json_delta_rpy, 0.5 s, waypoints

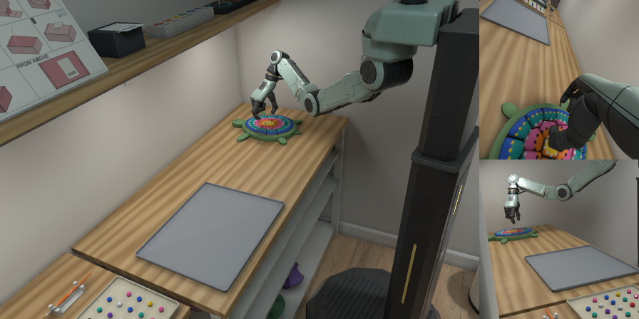R 683 -212 110, -5 -7 -100, 36 93 -9, 38, tips 19 17 139, 20 96 140, 8 53 89, -13 48 79. Base. Camera -294 1056 893, 57 -62 -53, -77 -63 -9

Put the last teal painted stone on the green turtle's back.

{"arm": {"position": {"x": -19.2, "y": -26.4, "z": 34.8}, "rotation": {"roll": 2.8, "pitch": -1.5, "yaw": -33.3}, "thumb": {"thumb_x": -0.3, "thumb_y": -0.8, "thumb_z": 0.5}, "index": {"index_x": -0.2, "index_y": -0.1, "index_z": 0.0}, "middle": {"middle_x": 0.0, "middle_y": 0.0, "middle_z": 0.1}, "ring": {"ring_x": 0.0, "ring_y": 0.1, "ring_z": -0.1}}, "base": {"forward": 0.6, "left": 0.0, "turn_left": 0.0}}
